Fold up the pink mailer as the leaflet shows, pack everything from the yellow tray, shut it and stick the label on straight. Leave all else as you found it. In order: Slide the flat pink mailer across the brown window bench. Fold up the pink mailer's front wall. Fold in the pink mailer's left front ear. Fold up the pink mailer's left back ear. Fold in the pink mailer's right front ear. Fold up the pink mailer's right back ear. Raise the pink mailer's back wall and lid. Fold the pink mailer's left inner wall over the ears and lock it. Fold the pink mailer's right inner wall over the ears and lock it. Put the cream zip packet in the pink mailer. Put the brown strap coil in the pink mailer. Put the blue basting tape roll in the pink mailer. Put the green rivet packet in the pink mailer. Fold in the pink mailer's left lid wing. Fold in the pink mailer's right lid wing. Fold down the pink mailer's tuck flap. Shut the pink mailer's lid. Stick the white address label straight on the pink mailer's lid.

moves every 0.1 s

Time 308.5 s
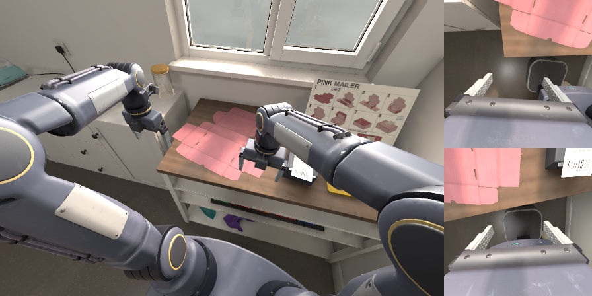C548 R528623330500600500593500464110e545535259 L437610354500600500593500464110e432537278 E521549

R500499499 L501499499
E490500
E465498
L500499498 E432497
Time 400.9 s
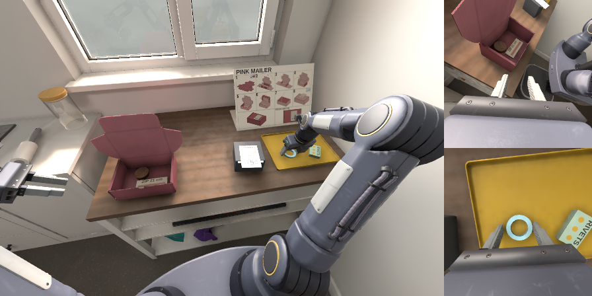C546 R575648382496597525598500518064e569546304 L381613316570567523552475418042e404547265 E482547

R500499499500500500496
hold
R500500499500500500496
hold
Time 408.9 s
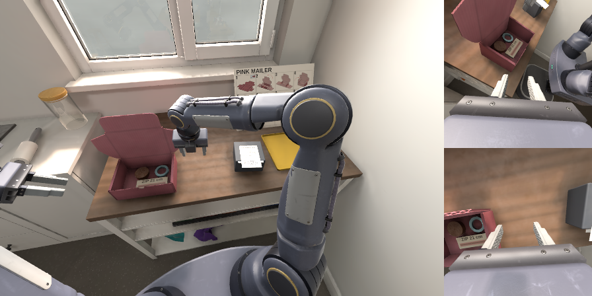C546 R474625361497598521600501507066e536542310 L382613316570567523552475418042e404547265 E482547

R555500511496507500500
R553500517496507500500
R554500516496508500500
R553499510497508500500
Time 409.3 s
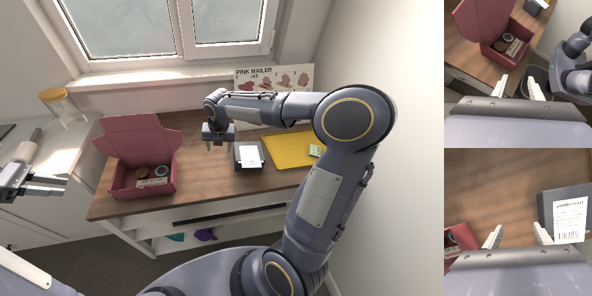C546 R497625367499599516600502495066e548541306 L381613316570567523552475418042e404547265 E482547

R553499508497507500500
R554499507496507500500
R554499508496507500500
R555499508497507500500
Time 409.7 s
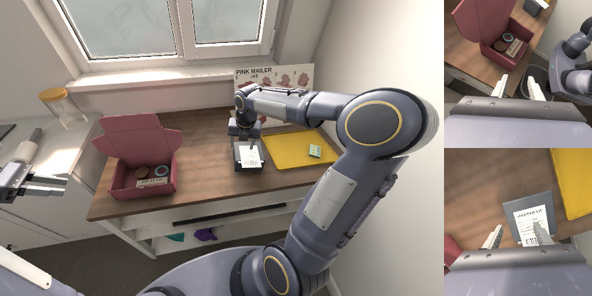C546 R520625371500599510599502485066e557540301 L381613316570567524552475418042e404547265 E482547

R555500508497507500500
R553500507497507500500
R554500507496508500500
R554499507496507500500
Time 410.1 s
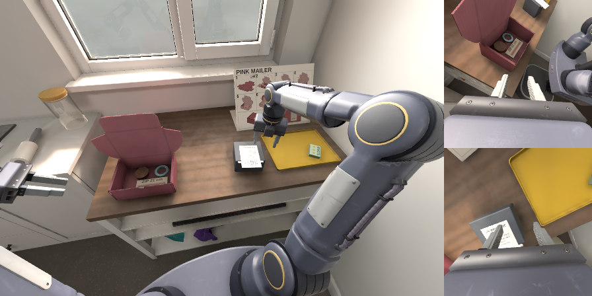C546 R543625374500600505596501474066e561541299 L381613316570567524552475418042e404547265 E482547

R553500508497507500500
R553501508498507500500
R553506507498505500500
R552511508
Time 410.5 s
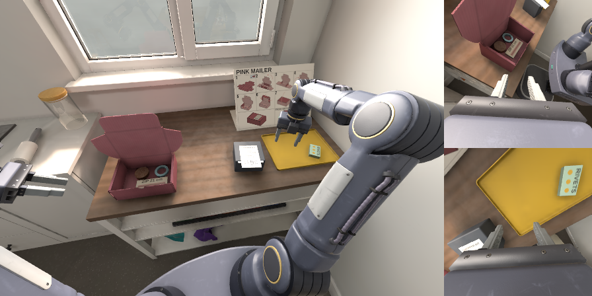C546 R566627378500600501594500466066e564543302 L381613316570567524552475418042e404547265 E482547

R552514508499501500500
R551515508
R551516508500501499500
R551516508500502499500e516518518
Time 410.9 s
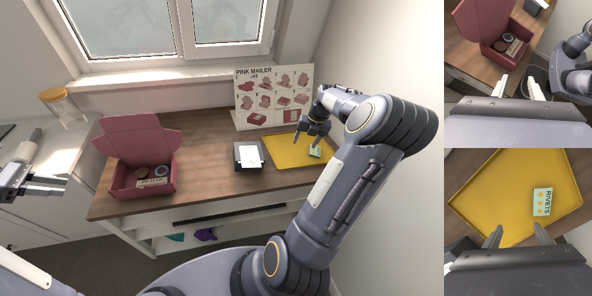C546 R588634382500600500593500464066e568548309 L381613316570567524552475418042e404547265 E482547

R551516507
R549515507500501500500
R529509504
hold
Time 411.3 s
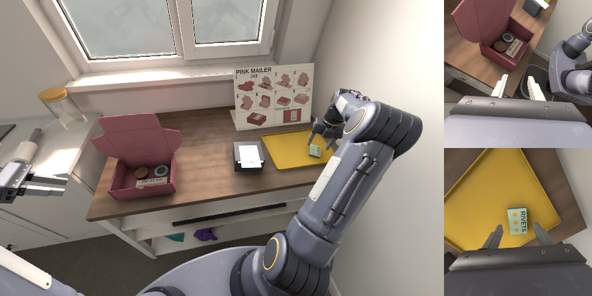C546 R605639384500600499593500463066e574556316 L381612316570567523552475418042e403547264 E482547

hold
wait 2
R500499499
R499499499
hold
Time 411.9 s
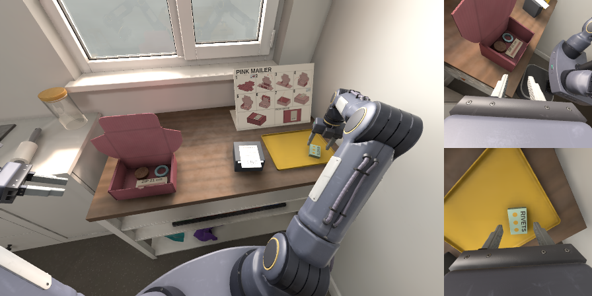C546 R604639384500600500593500463066e575556316 L381612316570567523552475418042e404547265 E482547

R499499499
hold
hold
R500503500500500500492
R500507500
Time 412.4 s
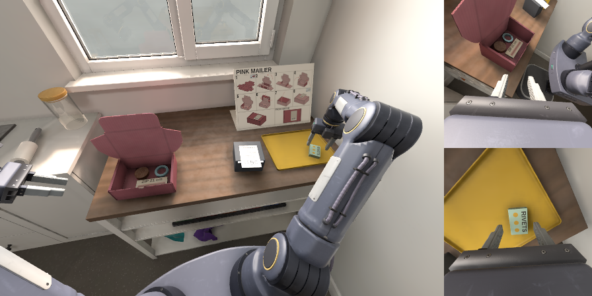C546 R604640385500600500593500463066e575556316 L381612316570567523552475418042e404547265 E482547

R501509500500499500500
R501509500
R500510500
R500511499
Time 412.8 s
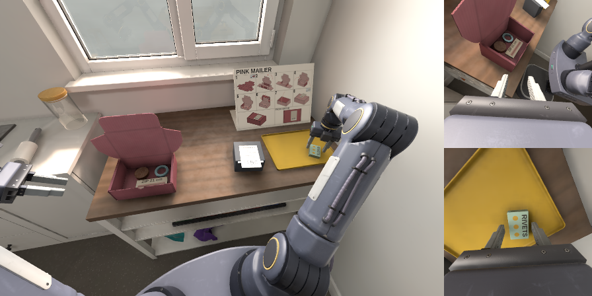C546 R604645385500600499593500464058e575558318 L381612316570567523552475418042e404547265 E482547

R500512499
R500512499
R500507499
hold
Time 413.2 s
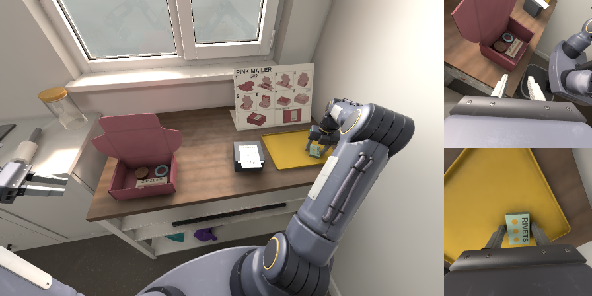C546 R604649385500600500593500464058e576559319 L381612316570567523552475418042e404547265 E482547

hold
hold
R500499499500500500496
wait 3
R500499500500500500496
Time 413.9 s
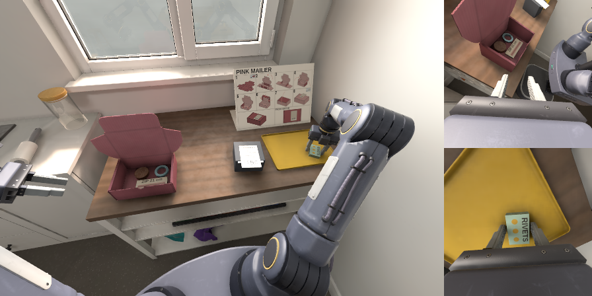C546 R604649385500600499593500464054e576559319 L381612316570567523552475418042e404547265 E482547

hold
R499499499501500500496
hold
R500499499500500500496
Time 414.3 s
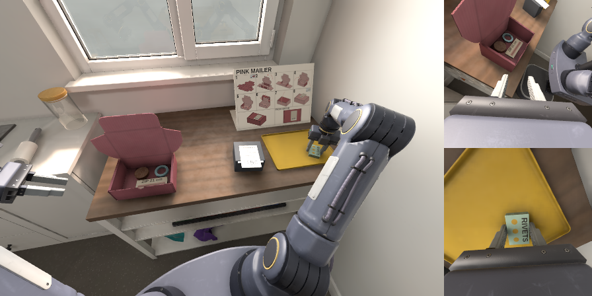C546 R604649385500600500593500464046e576559319 L381612316570567523552475418042e404547265 E482547

hold
R500499499500500500496
hold
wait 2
R500493499
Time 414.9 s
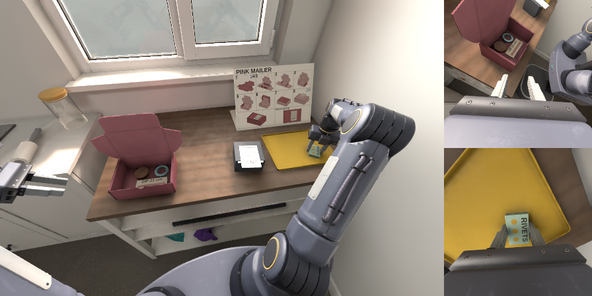C546 R604649385500600500593500464044e576559319 L381612316570567523552475418042e404547265 E482547

R499484499
R493469498500501500500
R484459495500503500500
R469465491500507500500
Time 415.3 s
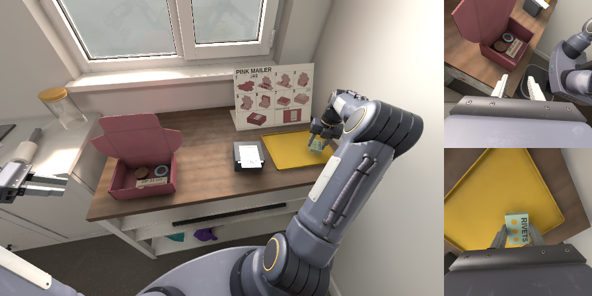C546 R601637384500600500593500462044e573554315 L381612316570567523552475418042e404547264 E482547

R455478487500510500500
R449486486500511500500
R447487485500511501500
R448487485499511501500
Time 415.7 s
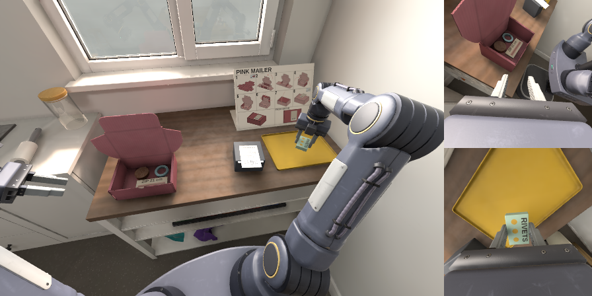C546 R581630379500600500586500448044e567545305 L381612316570567523552475418042e404547265 E482547

R447487485499512500500
R448488486500512500500
R448489486500511501500
R447493485500511501500
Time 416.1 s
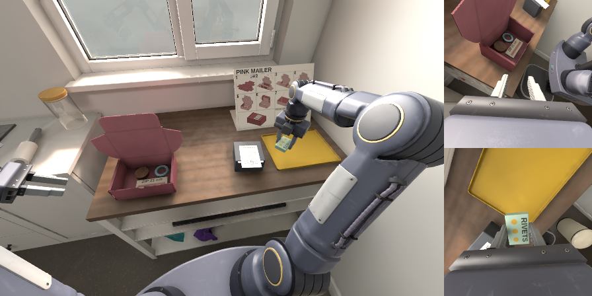C546 R558625372500600500575500434044e563541298 L381612316570567523552475418042e404547265 E482547

R447496485500511500500
R446499485500510500500
R447500485500510500500
R447501485500510501500
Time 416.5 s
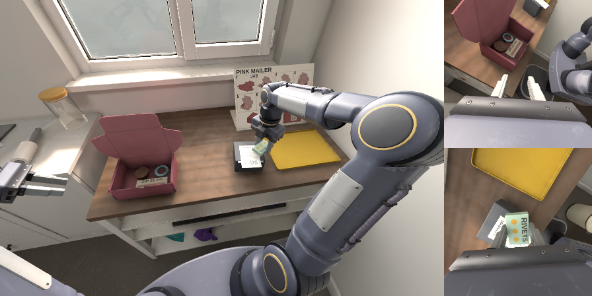C546 R534624366501600500564499423044e559539297 L381613316570567523552475418042e404547265 E482547

R447500485500510501500
R448500486500510501500
R446501485500510500500
R448501485500510500500
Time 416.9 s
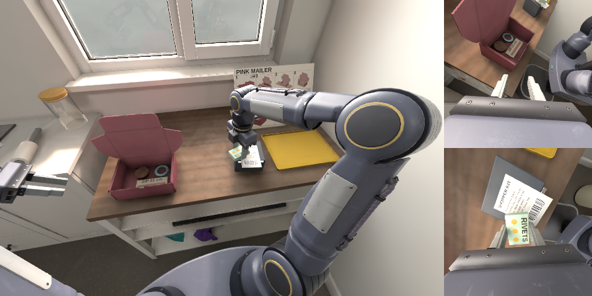C546 R511625360501600500552500415044e553539300 L381613316570567523552475418042e404547265 E482547

R447501485500510500500
R446500485500510501500
R447500485500510501500
R447500485500510501500e472505514
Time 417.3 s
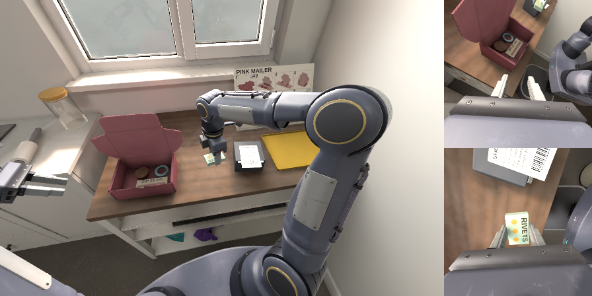C546 R488625353501600500539500408044e543540304 L381613316570567524552475418042e404547265 E482547

R448501486500509500500
R448501487500509500500
R446502487500508501500
R447502489500506501500
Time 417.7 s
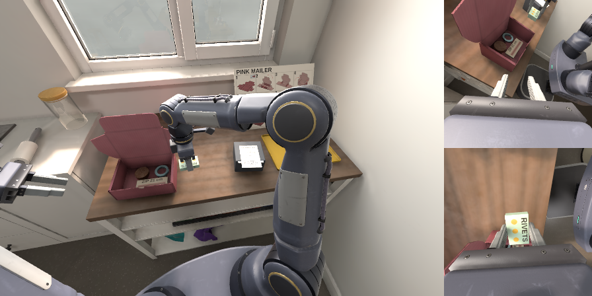C546 R464626348501600500526499403044e528543309 L382613316570567524552475418042e404547265 E482547

R447503490500505501500
R447503491500504501500
R447503491500504500500
R446504491501504500500
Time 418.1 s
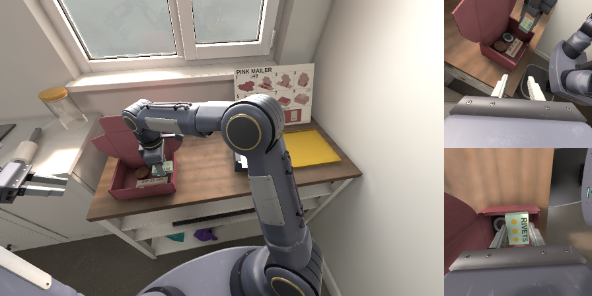C546 R441628344501600499519499402044e509549311 L382613316570567524552475418042e404547265 E482547

R450504491501503501500
R469502494500502501500
hold
hold
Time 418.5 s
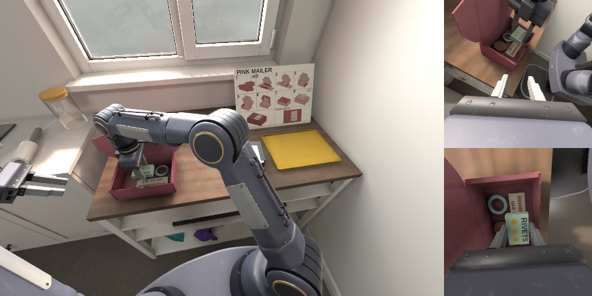C546 R427629341501600499516499401044e497556310 L382613316570567524552475418042e405547265 E482547

hold
hold
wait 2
R502499500
hold
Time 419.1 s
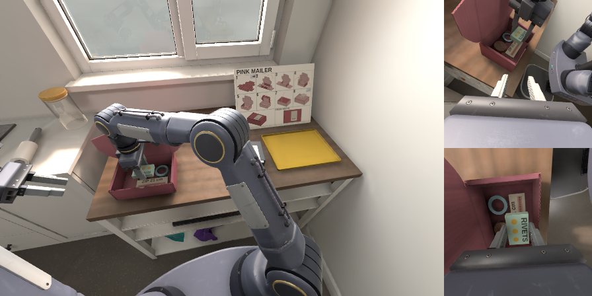C546 R427629341500600499516499401044e498556310 L382613316570567524552475418042e404547265 E482547

hold
hold
R502514499
R502528499e498507507
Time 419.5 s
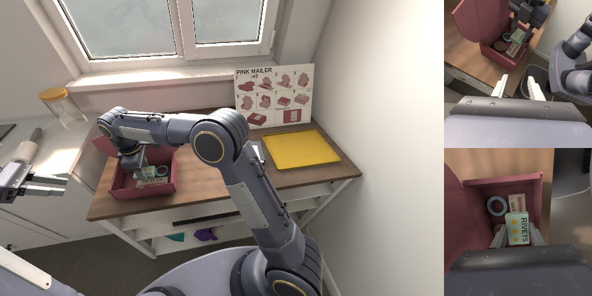C546 R427633341501600499516499401044e497556311 L382613316570567524552475418042e404547265 E482547

R502534500e496509509
R501531500e495508506
R501519499e496506503
R501506499e498503501
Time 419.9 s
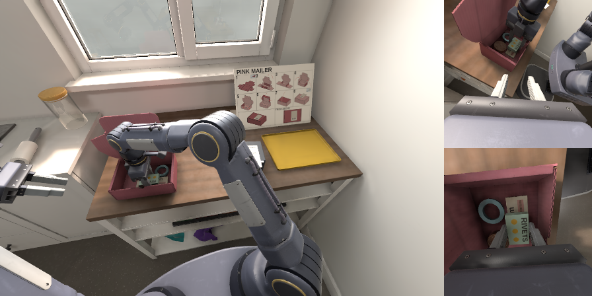C546 R427644341500600499516499401044e496559313 L382613316570567524552475418042e404547265 E482547

Re500500501
hold
hold
hold
R501501499
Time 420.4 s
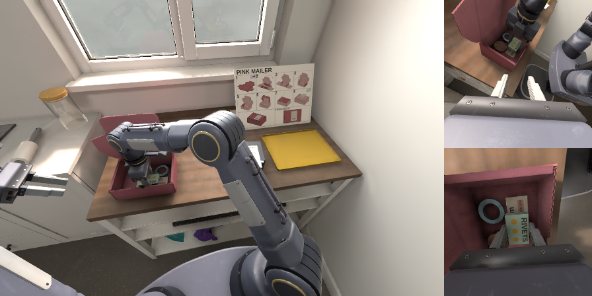C546 R427644341500600499516499401044e496559313 L382613316570567524552475418042e404547265 E482547

R501503499
R501503500
R501503500
R501503499
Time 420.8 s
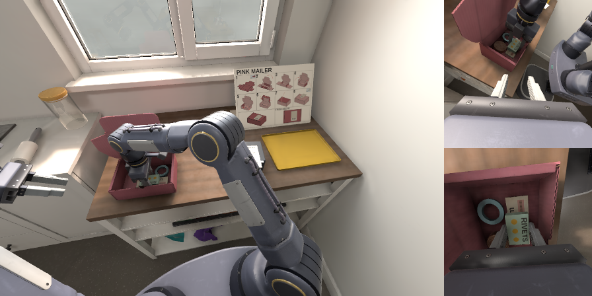C546 R427646341500600499516499401044e495560314 L382613316570567524552475418042e404547265 E482547

R501503499
R501502499
R501502500
R501503500
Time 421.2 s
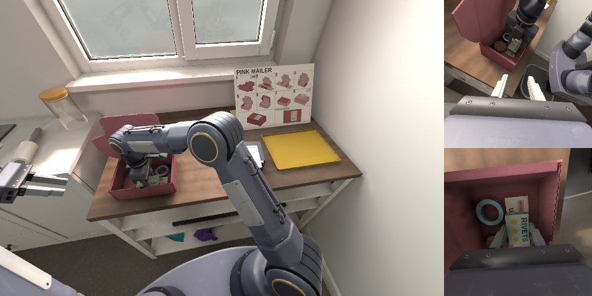C546 R427647341500600500516500401044e495560314 L382613316570567524552475418042e404547265 E482547

R501499499
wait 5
R501499500500500500511
hold
hold
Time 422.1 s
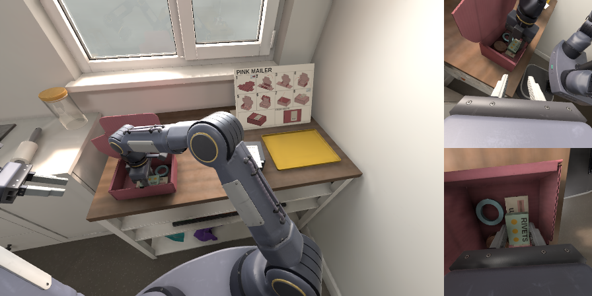C546 R427647341500600499516499401044e495560314 L382613316570567524552475418042e404547265 E482547

hold
hold
hold
hold
hold
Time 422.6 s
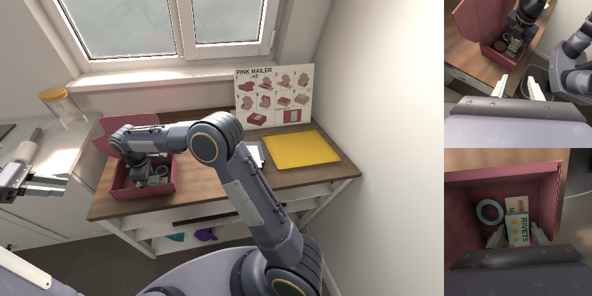C546 R427647341500600499516499401055e495560314 L382613316570567524552475418042e404547265 E482547

R501487499
R501474499501499501500
R501459499
R503453500501498500500
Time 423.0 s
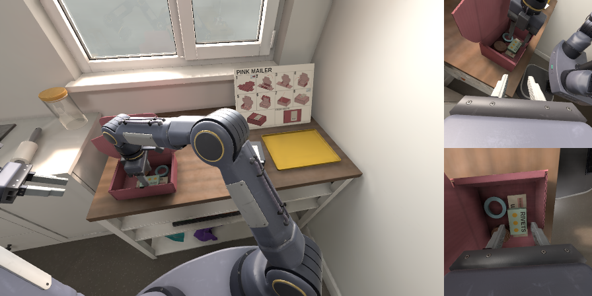C546 R427634341500600500517500402055e497557312 L382613316570567524552475418042e404547265 E482547

R509461503501493499500
R515475506503487498500
R520488506504483498500
R521496503503482498500
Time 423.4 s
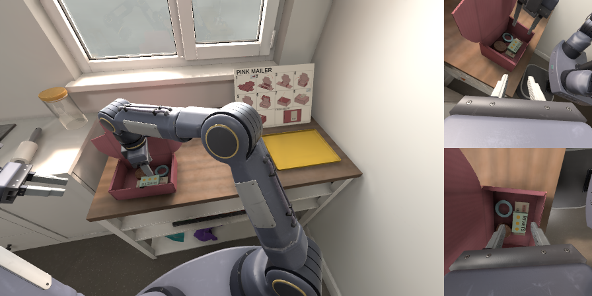C546 R434625343501600505537504407055e503552310 L382613316570567523552475418042e404547265 E482547

R521499502503482498500
R520500503504482497500
R520499503504482498500
R519499504503483498500
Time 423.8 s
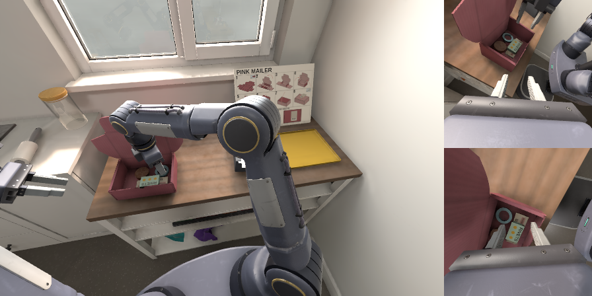C546 R442625345503599511561507421055e510548309 L382613316570567524552475418042e404547265 E482547

R520499505504483498500
R520500506504482498500
R519499507503482498500e518496504
R519499508503483498500
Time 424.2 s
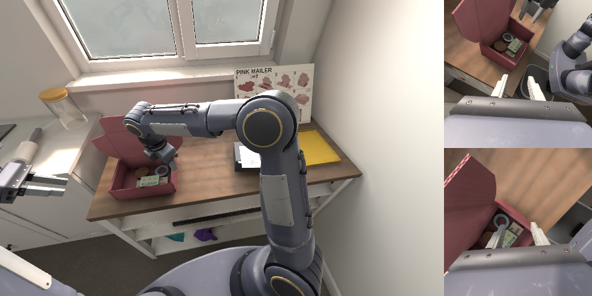C546 R450625348502599517580508440055e518546310 L382613316570567524552475418042e404547265 E482547

R519499509504483498500
R519499509504482498500
R518499510503482498500
R518499511503482498500
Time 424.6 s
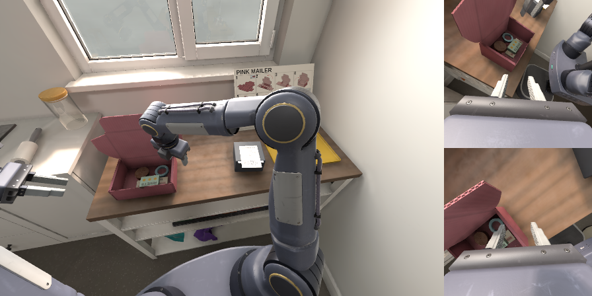C546 R457625353500598522593508464055e525544310 L382613316570567524552475418042e404547265 E482547

R518499512504482498500
R518499512504482498500
R517500512504483498500
R518500514504483498500
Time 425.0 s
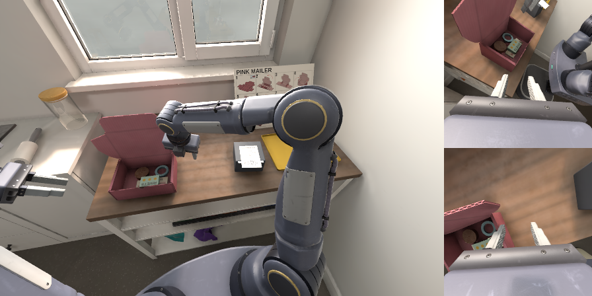C546 R464625358496596527599507491055e533543310 L382613316570567524552475418042e404547265 E482547

R517499514503482498500
R518499513503482498500
R518499510504483498500
R518499508504482498500
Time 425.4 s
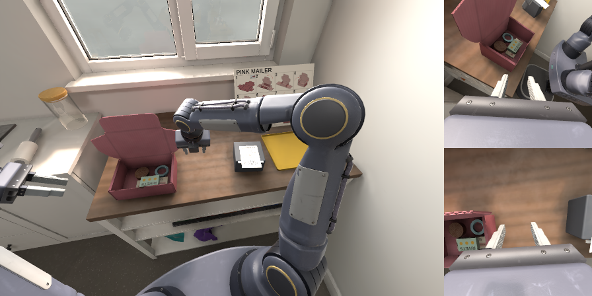C546 R472625364491595531598503518055e540542309 L382613316570567524552475418042e404547265 E482547

R517499508504482498500
R516499507503484498500
R511499504502490498500
R505499501
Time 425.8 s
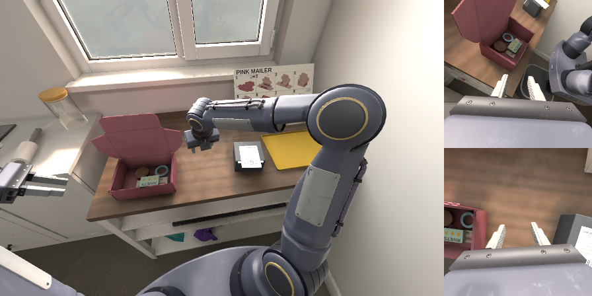C546 R477625366488594532593500537055e546542308 L381613316570567524552475418042e404547265 E482547

hold
R501500500500500500500
hold
hold
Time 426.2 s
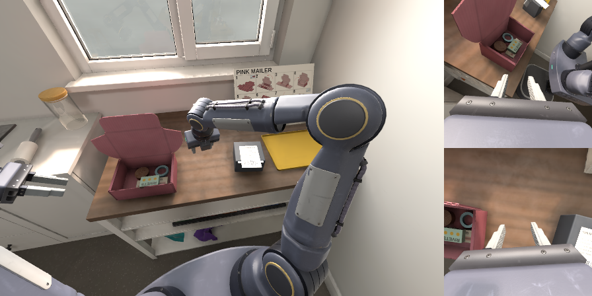C546 R477625366488594532593500537055e546542308 L381613316570567524552475418042e404547265 E482547

B500501500
B499507496
B497519490
R499499498 B495532484
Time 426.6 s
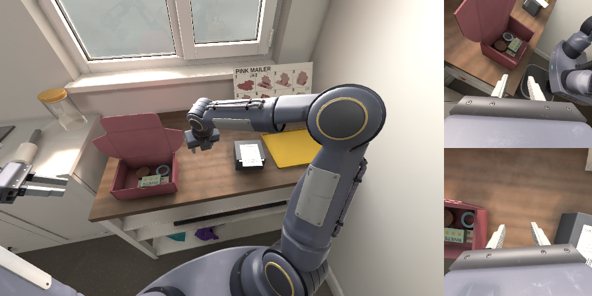C546 R477625366488594532593500537055e546542309 L381613316570567523552475418042e405547265 E482547

B494544479
B493553474
B493560470
B493561469
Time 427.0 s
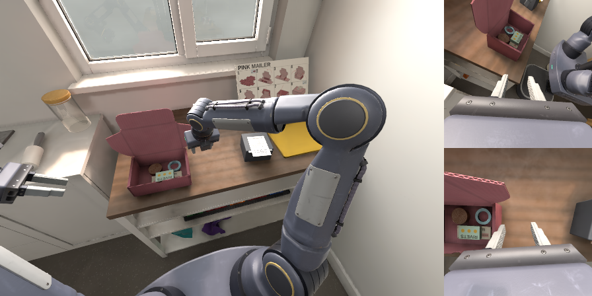C546 R477625366488594532593500537055e548542310 L381613316570567524552475418042e407547265 E482547

B493560469
B493556472
B493548476
B494539480
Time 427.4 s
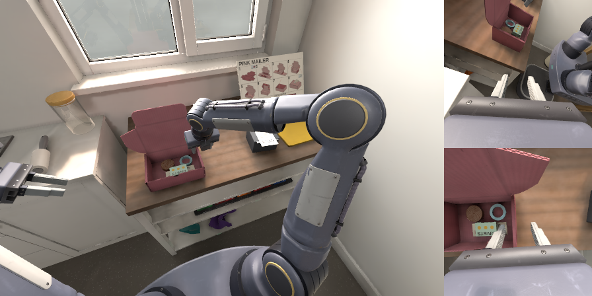C546 R477625366488594532593499537055e548542310 L382613316570567523552474418042e406547265 E482547

B496527486
B499514493
hold
hold
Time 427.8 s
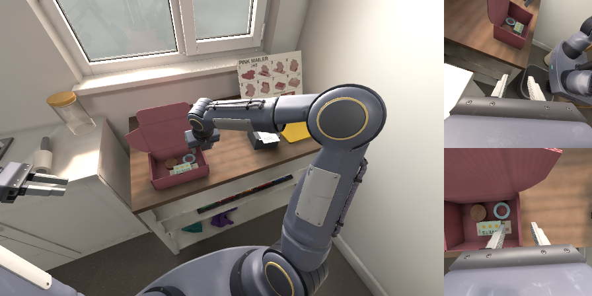C546 R477625366488594532593500537055e546542308 L382613316570567523552475418042e404547265 E482547

hold
hold
R500499499
hold
hold
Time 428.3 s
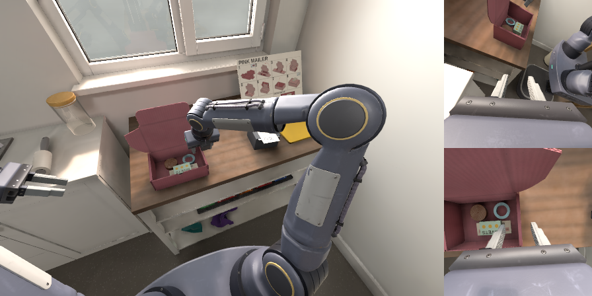C546 R477625366488594532593500537055e546542308 L381613316570567524552475418042e404547265 E482547

R502506500500500500480 L505503522504502500500
R503513500500501500500 L508506544508505499500
R503517501 L510508553509506499500
R502517500 L510508553510505499500
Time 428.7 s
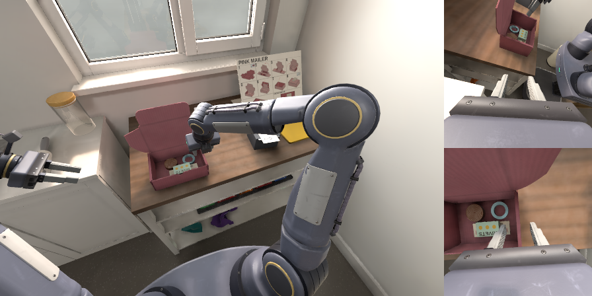C546 R478630366488594532593499536044e545542309 L384615331572564525546482413042e402552273 E482547

R501516499 L510507552510505499500
R501516499 L510507552510505500500e495526532
R501516499 L510508553510505500500e496530533
R501515499 L513508552509505499500
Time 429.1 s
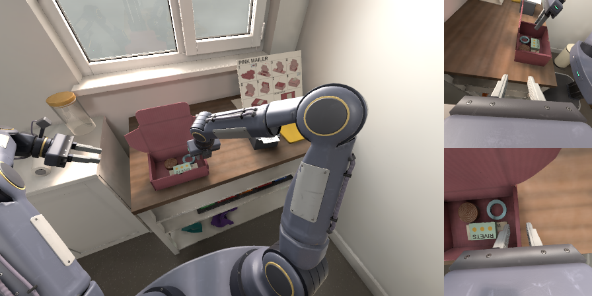C546 R478637366488594532593500536035e543544311 L388619354575560528539494408042e399563286 E482547

R501509499 L522509545507503499500
R500502499500500501500 L534508536504501500500
L544505528
L545503522501500500500
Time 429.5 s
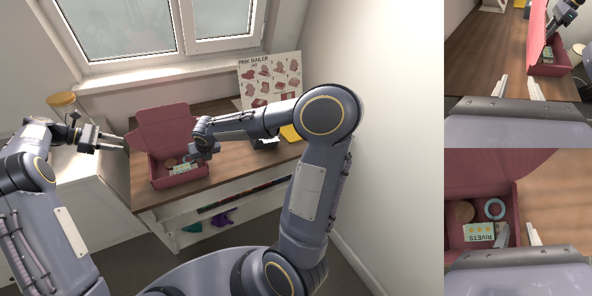C546 R478639366488594532593500536035e543544312 L401623371576558529536500407042e403569294 E482547

R501499500 L529501512
L510500503
L501499499
hold
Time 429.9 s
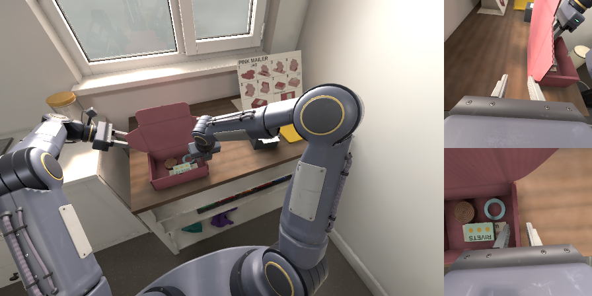C546 R478639366487594532593500536035e543544312 L408623374576557529536500407042e406567295 E482547

R500499499500500500471
hold
hold
hold
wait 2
